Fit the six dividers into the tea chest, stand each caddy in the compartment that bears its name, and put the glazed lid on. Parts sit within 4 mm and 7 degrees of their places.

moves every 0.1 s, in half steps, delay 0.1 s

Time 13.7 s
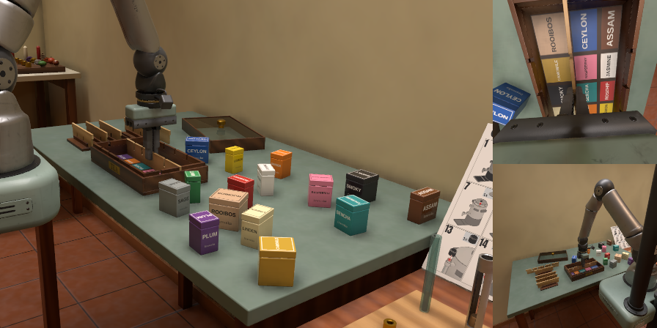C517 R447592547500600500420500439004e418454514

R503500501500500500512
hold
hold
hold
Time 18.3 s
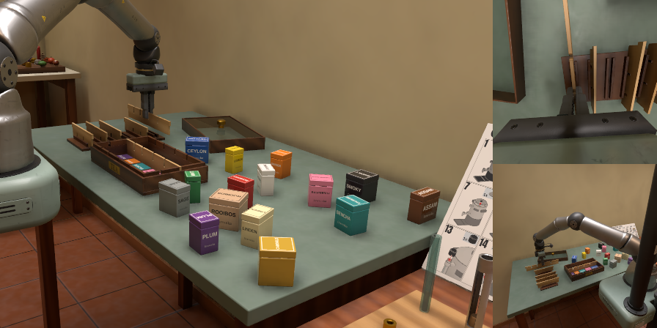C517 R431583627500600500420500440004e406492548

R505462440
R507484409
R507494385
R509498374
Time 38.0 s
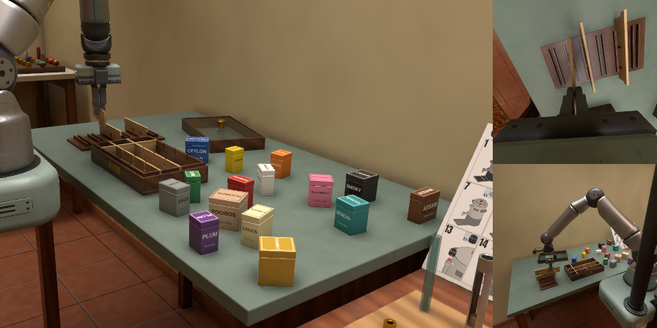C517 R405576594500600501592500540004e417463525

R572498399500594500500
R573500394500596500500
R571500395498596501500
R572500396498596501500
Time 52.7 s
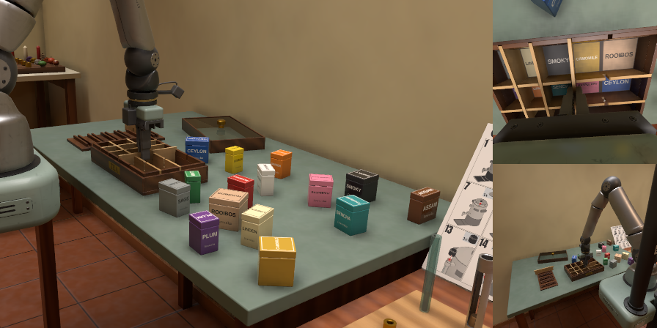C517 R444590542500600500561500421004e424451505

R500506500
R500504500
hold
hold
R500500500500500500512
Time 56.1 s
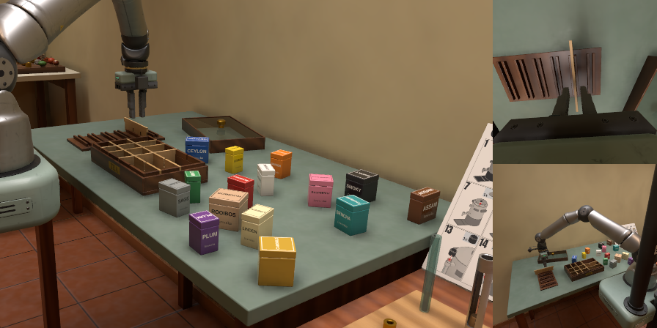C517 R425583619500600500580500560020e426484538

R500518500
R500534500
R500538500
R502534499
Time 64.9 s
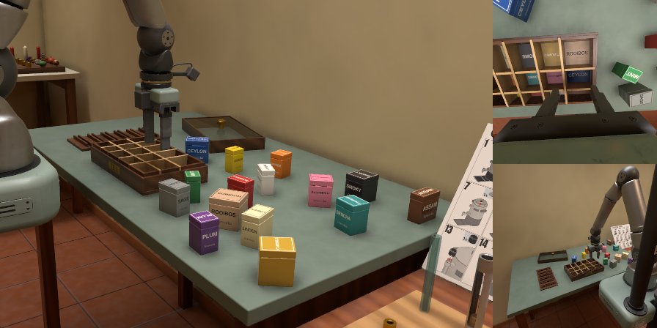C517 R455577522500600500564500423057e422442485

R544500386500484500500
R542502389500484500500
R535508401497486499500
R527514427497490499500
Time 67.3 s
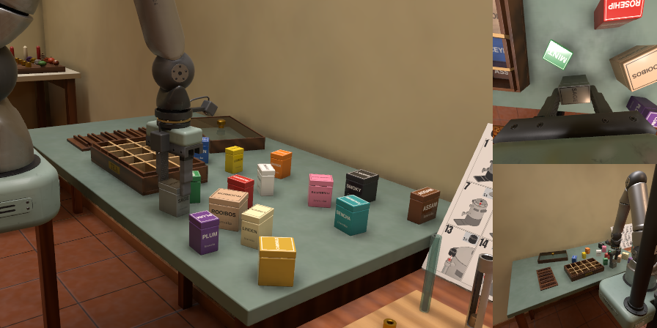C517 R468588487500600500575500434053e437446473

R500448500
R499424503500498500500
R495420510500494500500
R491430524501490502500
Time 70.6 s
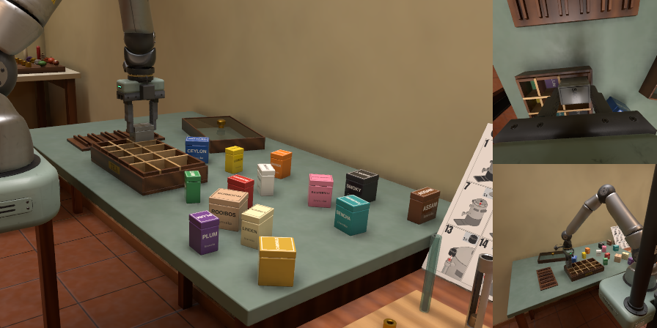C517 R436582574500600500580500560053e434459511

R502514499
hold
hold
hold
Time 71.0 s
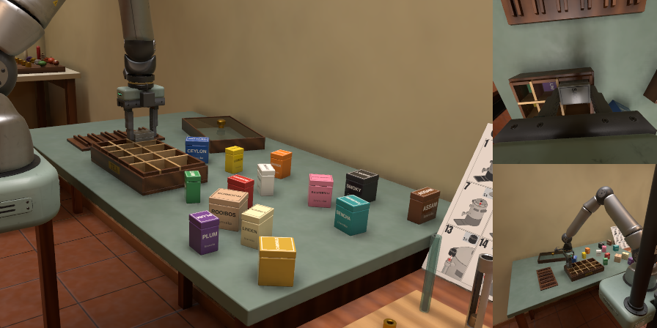C517 R436586574500600500580500560053e434461513

R498500501500498500510
R500500500500498500509
R500500500
hold
R500494500
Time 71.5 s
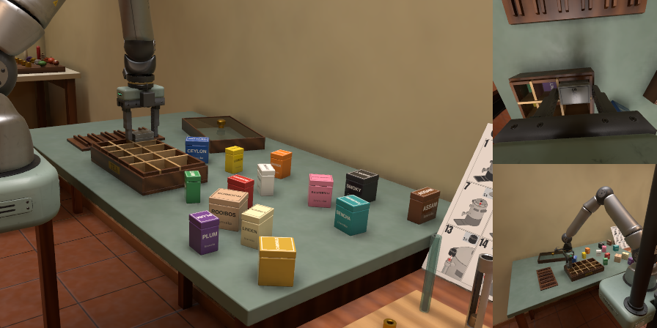C517 R436586574500600500579500561062e435461513

R500482500
R506468499
R516454495
R537458487500498500488
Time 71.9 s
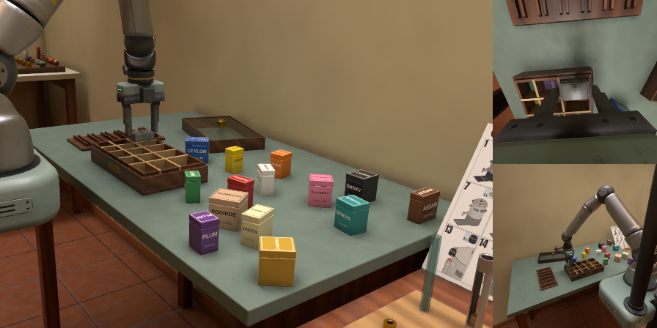C517 R437582574500600500579500561062e434459510

R562478478500496500500
R587494470500494500500
R604500464500494500500
R612500461500494500500
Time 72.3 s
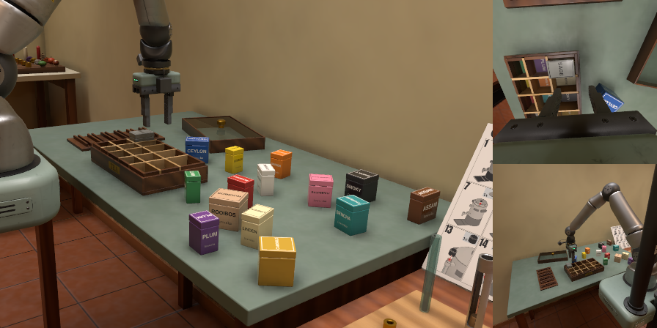C517 R450576569500600500578500563050e438457503

R614502460500494500500
R614500460500492500500
R614500460500492500500
R603504462500494500500
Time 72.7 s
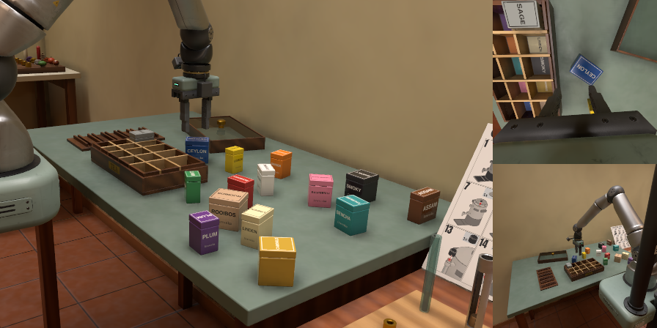C517 R475576560500600500574500567050e449460495

R587508470500496500500
R563514477499496498500
R537518487
R516514495
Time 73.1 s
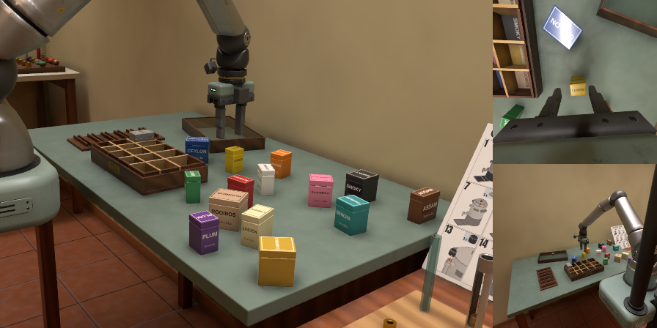C517 R495578553500600500571500570050e458466491

R504508500502500499500
hold
hold
hold
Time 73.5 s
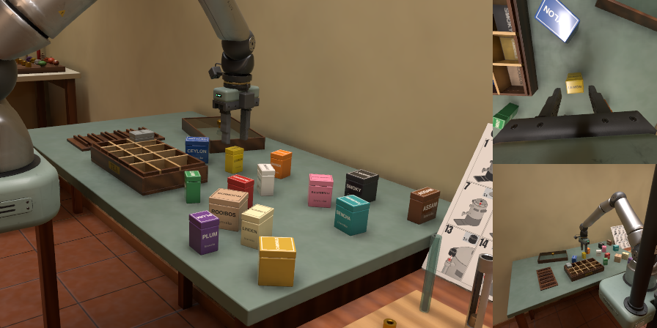C517 R497580553500600500571500571050e459467491

R500514500
R500530500
R501538502
R500534500
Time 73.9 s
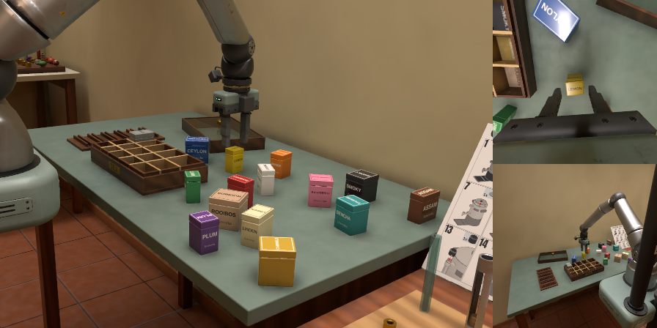C517 R497583553500600500571500570050e460469492

R500522500
R500510500500500500460
R500502500500500500460
R502500499500500500460
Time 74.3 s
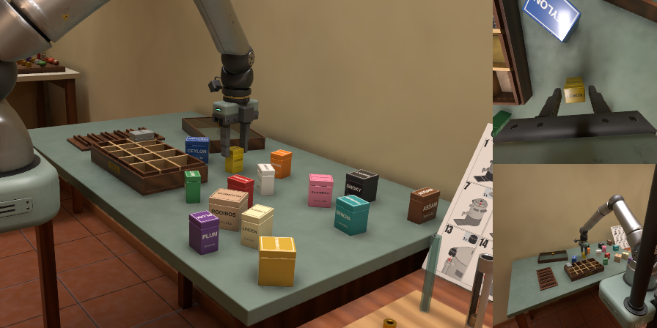C517 R497588553500600500571500570050e461472493

R500500500500500500490
R500500500500500500490
R500500500500500500490
R500496500
R500486500
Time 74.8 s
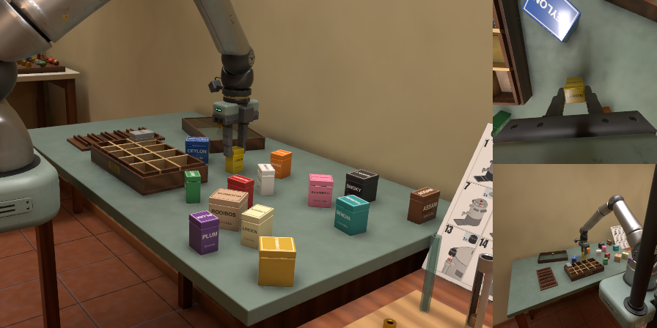C517 R497588553500600500571500571035e462472493

R500472500
R500444500
R497418499500502500500
R481418500500512500500
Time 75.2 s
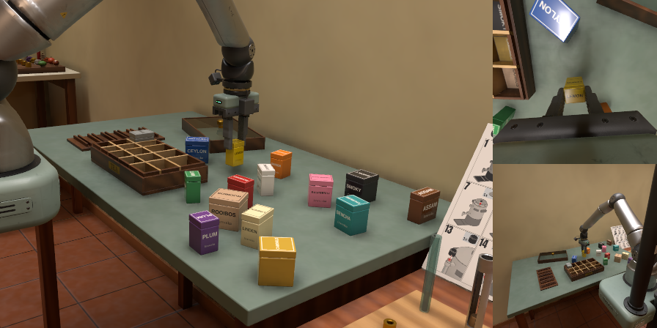C517 R497581553500600500571500570035e459468491

R462434500500524500500
R428462498498546501500
R399486497498568501500
R380498496500578500500
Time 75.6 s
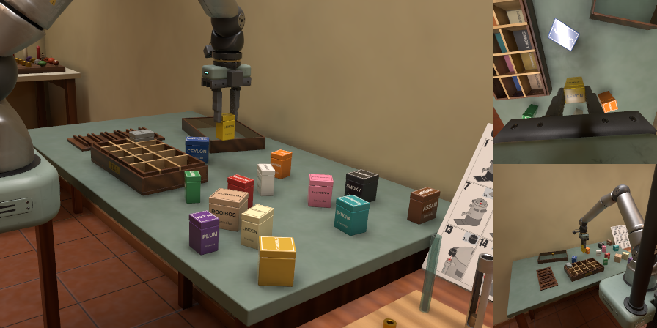C517 R488567553500600500584500554035e449457489

R373500496500584500500
R370500496501586502500
R370500496501586502500
R370498496498588501500
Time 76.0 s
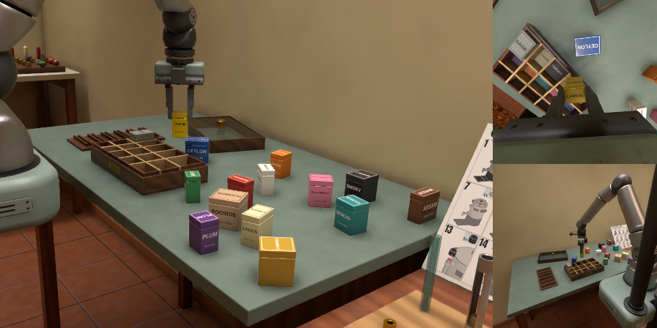C517 R460567552501600501600499494035e430447492

R373500496498586501500
R385502496501576502500
R404502496501564502500
R438508498501542502500
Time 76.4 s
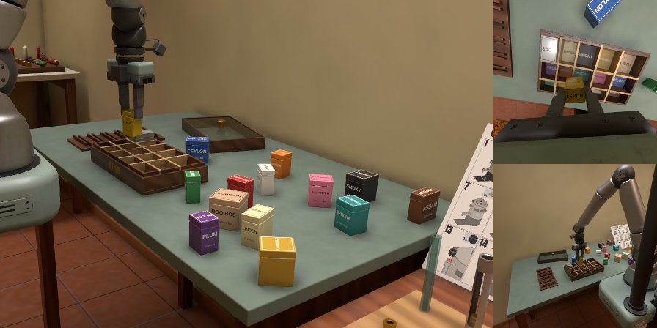C517 R432567551501600500576500436035e414442492

R471514499498522501500
R490512499
R496504500500502500500
hold
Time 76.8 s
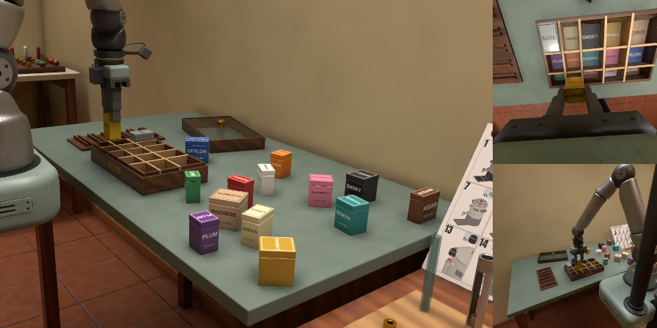C517 R423569550500600500561500421035e410441494

hold
R501512502502500499500
R501524502503500498500
R500532500
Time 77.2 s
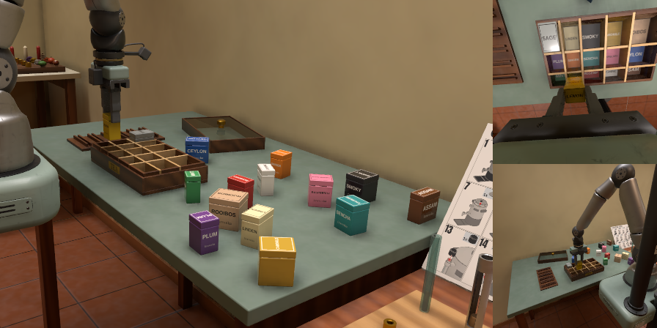C517 R423570551501600500561500420035e410442494

R500534500
R500538500e517516527
R500538500e518518529
R500536500e512518528
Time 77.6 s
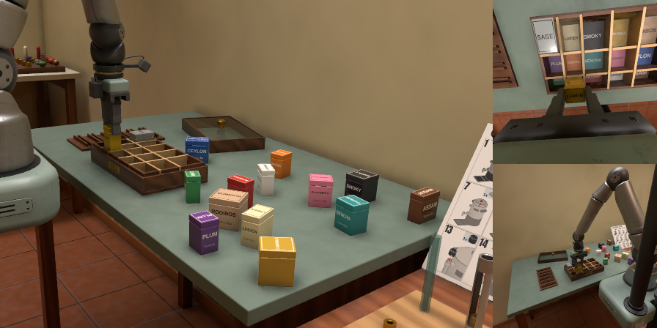C517 R423578551501600501561500421035e413445500

R500532500e507516526
R500524500e505512520
R500514500e503508512
Re500504504
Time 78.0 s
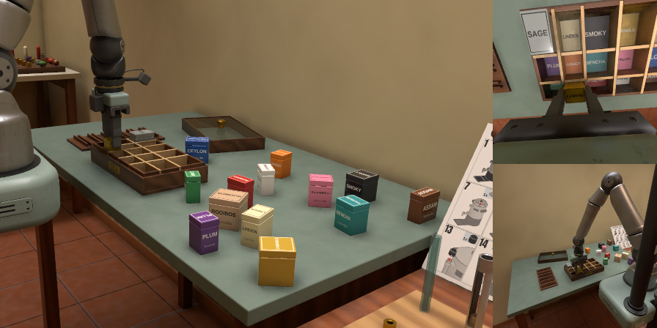C517 R423585551501600501561500421035e415448506

hold
hold
R500502500500500500510
R500502500500500500509
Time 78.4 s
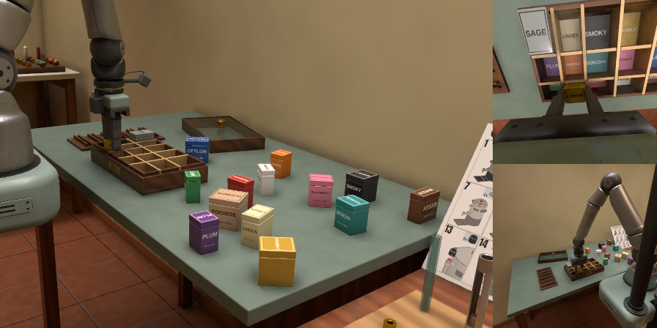C517 R423586551501600501561500421035e415448506

hold
hold
R500492500
R500480500498500501500
R506466501497502502500
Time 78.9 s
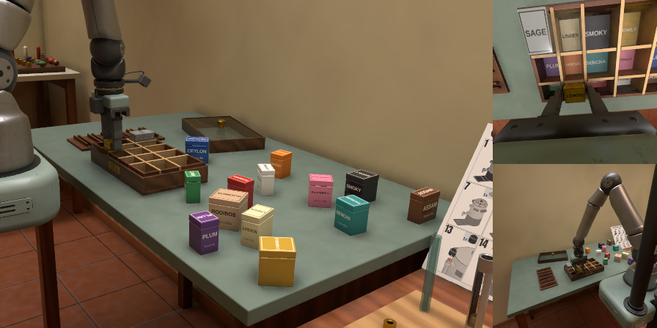C517 R423586551501600501561500421045e415448506

R516454507498506501500
R538460516500514500512
R567480529500524500500
R592496539500534500500
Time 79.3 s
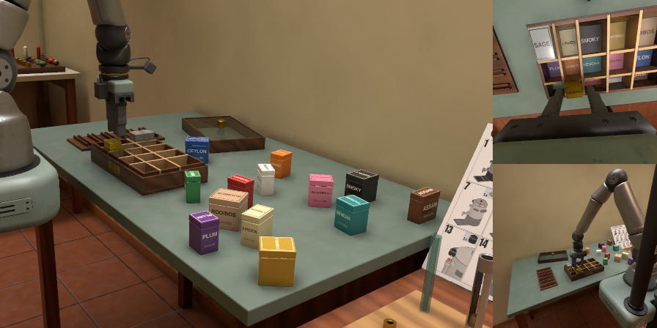C517 R427577552501600500556500417056e415445500

R607500544500540500500
R614500547500542500500
R617500548500542500500
R607502544502538499500
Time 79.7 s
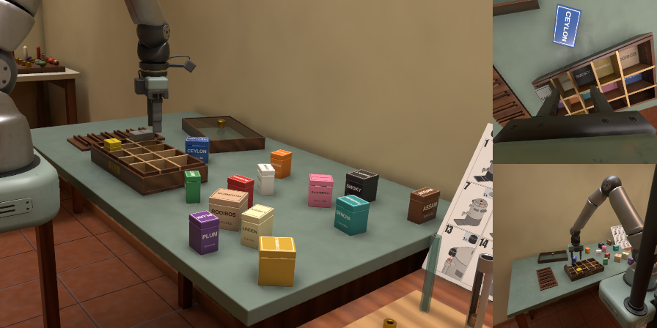C517 R450576562500600500530500405056e424451506

R591508538502534499500e546542525
R568514526500526500500
R538518516500514500500
R514514508
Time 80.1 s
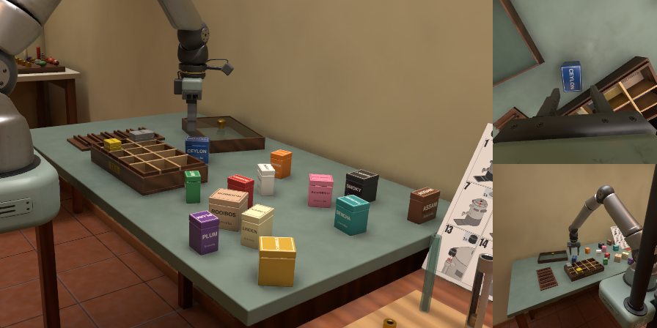C517 R471578570500600500504500400056e434460512

R504508502
R503502501502500499500
hold
hold
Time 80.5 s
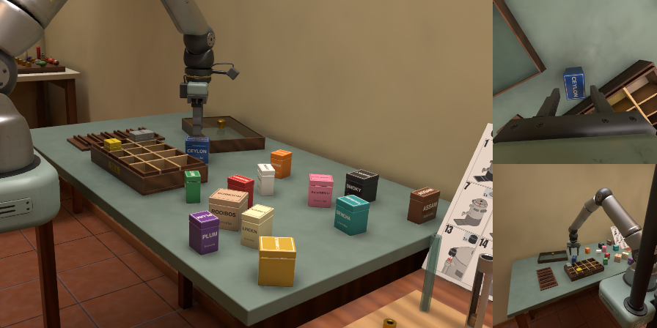C517 R473580571500600500502500400056e435462514

R500514500
R500530500
R498538501500498500500
R498534501
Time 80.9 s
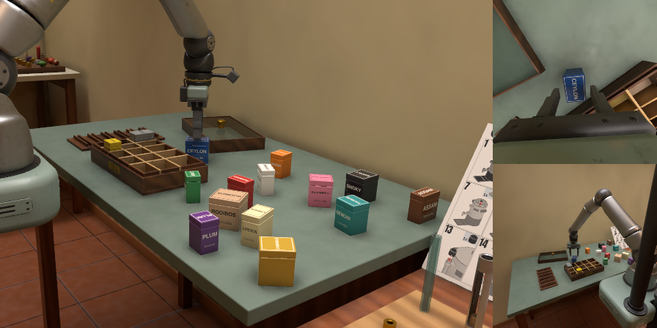C517 R473583571500600500502500400056e436464515

R499522498
R502510499500500500460
R500502500500500500460
R500500500500500500460
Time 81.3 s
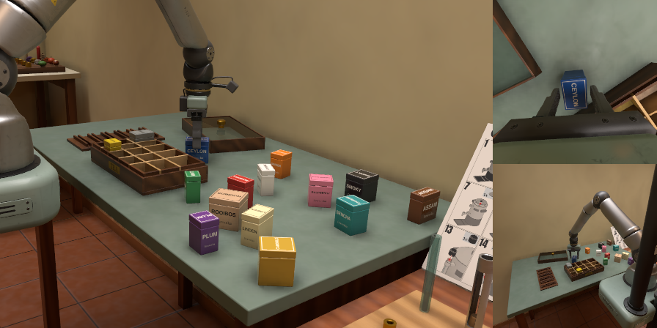C517 R473588571500600500503500400051e438466517

R500500500500500500490
R500500500500500500490
R500500500500500500490
R500498500
R500488500
R500470500
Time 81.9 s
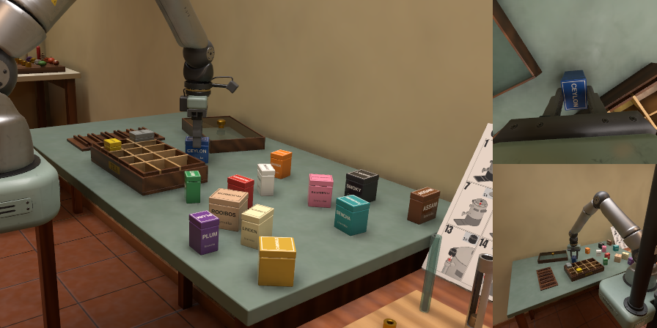C517 R473588571500600500503500400041e438466517

R500442500
R499420498500498500500
R496418490500488500500
R493432481500474500500
